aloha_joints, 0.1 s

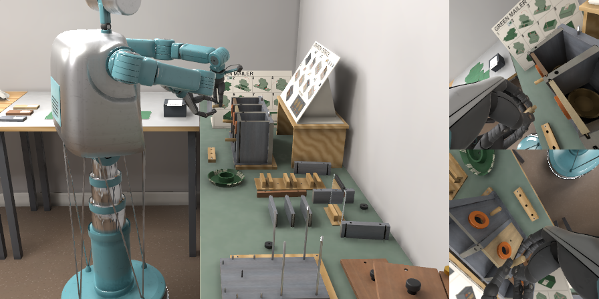R joints 79 -3 -101 95 27 -99 -69, 495 28 205, 98 -19 -7, -6 3 -100, 28, tips 15 25 124, 24 68 126, 7 68 125. L joints 89 0 -88 65 68 -107 139, 525 25 210, -4 -24 -97, -22 -95 24, 9, tips 15 -33 125, 24 -57 125, 6 -57 125. Torso joints 379. Base. Camera -421 -1787 788, 44 82 -36, 88 -47 2
[1.545, 0.009, -1.531, 1.129, 1.191, -1.863, 2.431, 0.09, 0.015, -0.033, 0.125, 0.024, -0.057, 0.125, 0.006, -0.057, 0.125, 1.371, -0.044, -1.760, 1.652, 0.476, -1.732, -1.207, 0.29, 0.015, 0.025, 0.124, 0.024, 0.068, 0.126, 0.007, 0.068, 0.125, 0.379, 0.000, 0.000, 0.000]

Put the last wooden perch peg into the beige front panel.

[1.545, 0.010, -1.530, 1.132, 1.191, -1.864, 2.432, 0.00, 0.016, -0.044, 0.121, 0.023, -0.052, 0.123, 0.007, -0.053, 0.123, 1.362, -0.040, -1.750, 1.642, 0.463, -1.725, -1.224, 0.29, 0.015, 0.024, 0.124, 0.024, 0.068, 0.125, 0.006, 0.068, 0.126, 0.379, 0.000, 0.000, 0.000]
